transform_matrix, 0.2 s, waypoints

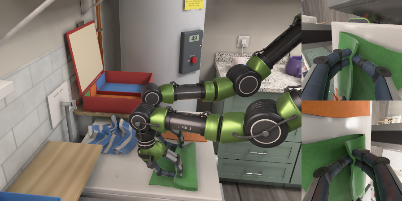R 557 -85 33, -72 0 -70, -70 0 72, 0, tips 0 -8 145, 12 9 147, -12 9 147. L 559 83 33, -72 0 -70, 70 0 -72, 1, tips 0 9 145, 12 -9 146, -12 -9 147. Base. Camera 561 791 628, 11 -90 -42, -99 -13 1
right matrix: -0.004 -0.697 -0.717 0.557 -1.000 0.001 0.004 -0.085 -0.002 0.717 -0.697 0.033; gripper: 0.000; thumb: 0.000 -0.008 0.145; index: 0.012 0.009 0.147; middle: -0.012 0.009 0.147
left matrix: 0.002 0.696 -0.718 0.559 1.000 -0.003 0.000 0.083 -0.002 -0.718 -0.696 0.033; gripper: 0.001; thumb: 0.000 0.009 0.145; index: 0.012 -0.009 0.146; middle: -0.012 -0.009 0.147
base: 0.000 0.000 0.000

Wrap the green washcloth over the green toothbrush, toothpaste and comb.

right matrix: -0.004 -0.696 -0.718 0.558 -1.000 0.001 0.004 -0.085 -0.002 0.718 -0.696 0.037; gripper: 0.013; thumb: 0.000 -0.015 0.145; index: 0.012 0.013 0.146; middle: -0.012 0.014 0.147
left matrix: 0.002 0.698 -0.716 0.559 1.000 -0.002 0.000 0.083 -0.002 -0.716 -0.698 0.036; gripper: 0.015; thumb: 0.000 0.017 0.146; index: 0.012 -0.014 0.146; middle: -0.012 -0.015 0.147
